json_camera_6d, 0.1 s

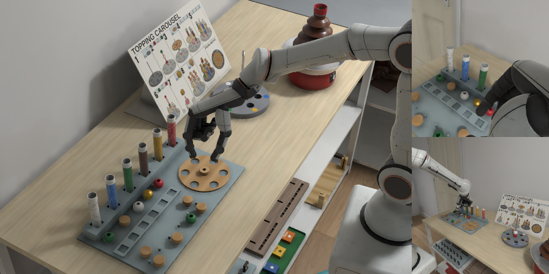R -5 44 1637, -11 96 25, -98 -15 15, 21, tips 22 37 177, 21 96 178, 9 62 105, -14 57 94, -30 55 85. Base. Camera 1290, 0 -76 -66
{"arm": {"position": [-0.005, 0.044, 1.637], "rotation": [-0.185, 0.228, -0.956, -0.976, -0.154, 0.152], "gripper": 0.021, "thumb": [0.022, 0.037, 0.177], "index": [0.021, 0.096, 0.178], "middle": [0.009, 0.062, 0.105], "ring": [-0.014, 0.057, 0.094], "little": [-0.030, 0.055, 0.085]}, "base": [0.000, 0.000, 0.000]}

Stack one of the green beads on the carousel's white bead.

{"arm": {"position": [-0.018, 0.093, 1.623], "rotation": [-0.170, 0.222, -0.960, -0.980, -0.141, 0.141], "gripper": 0.021, "thumb": [0.022, 0.037, 0.177], "index": [0.022, 0.095, 0.178], "middle": [0.009, 0.062, 0.106], "ring": [-0.014, 0.057, 0.094], "little": [-0.030, 0.055, 0.085]}, "base": [0.000, 0.000, 0.000]}
